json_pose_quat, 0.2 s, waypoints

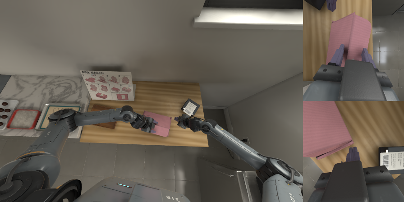R 425 -150 129, 26 42 -87, 94 -31 13, 1. L 320 10 184, 6 -50 -86, -100 4 -9, 56. Base. Head 12 69. Camera 215 12 974, 36 8 -93, 21 -98 0
{"right": {"position": [0.425, -0.150, 0.129], "rotation": [0.092, -0.776, -0.578, -0.235], "gripper": 0.001}, "left": {"position": [0.320, 0.010, 0.184], "rotation": [0.155, 0.662, -0.703, 0.209], "gripper": 0.056}, "base": [0.000, 0.000, 0.000], "head": [0.208, 1.199]}

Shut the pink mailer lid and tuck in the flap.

{"right": {"position": [0.471, -0.129, 0.120], "rotation": [0.114, -0.730, -0.655, -0.157], "gripper": 0.005}, "left": {"position": [0.320, 0.011, 0.184], "rotation": [0.153, 0.665, -0.700, 0.212]}, "base": [0.000, 0.000, 0.001], "head": [0.211, 1.199]}
